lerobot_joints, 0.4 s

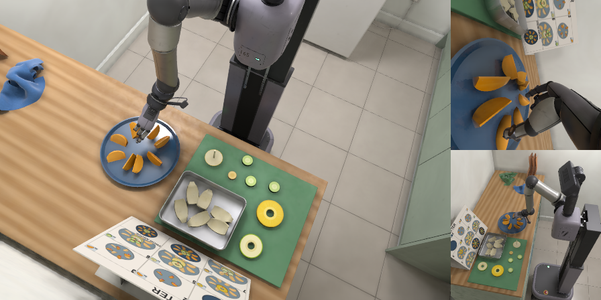R joints 129 2 -7 133 6 52 -27, 432 -231 63, 16 -39 -91, 98 18 9, 47, tips 13 -2 105, 13 80 105, 5 37 62, -8 34 55. Torso joints 828. Base. Camera 800 160 1016, -42 -11 -90, -44 89 10
{"j1.pos": 128.7, "j2.pos": 1.7, "j3.pos": -6.5, "j4.pos": 133.2, "j5.pos": 6.0, "j6.pos": 51.9, "j7.pos": -27.3, "grip.pos": 59, "thumb_x.pos": 12.7, "thumb_y.pos": -1.6, "thumb_z.pos": 104.8, "index_x.pos": 12.6, "index_y.pos": 80.3, "index_z.pos": 105.1, "middle_x.pos": 5.0, "middle_y.pos": 36.5, "middle_z.pos": 62.0, "ring_x.pos": -7.9, "ring_y.pos": 33.9, "ring_z.pos": 55.4, "t1.pos": 827.7, "forward.pos": 0.0, "left.pos": 0.0, "turn_left.pos": 0.0}

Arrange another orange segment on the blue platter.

{"j1.pos": 119.2, "j2.pos": -12.2, "j3.pos": 11.5, "j4.pos": 127.4, "j5.pos": 59.7, "j6.pos": 72.0, "j7.pos": -48.3, "grip.pos": 59, "thumb_x.pos": 12.9, "thumb_y.pos": -2.1, "thumb_z.pos": 104.0, "index_x.pos": 12.7, "index_y.pos": 80.2, "index_z.pos": 105.1, "middle_x.pos": 5.0, "middle_y.pos": 36.4, "middle_z.pos": 61.3, "ring_x.pos": -8.4, "ring_y.pos": 34.0, "ring_z.pos": 54.8, "t1.pos": 828.6, "forward.pos": 0.0, "left.pos": -0.1, "turn_left.pos": 0.0}
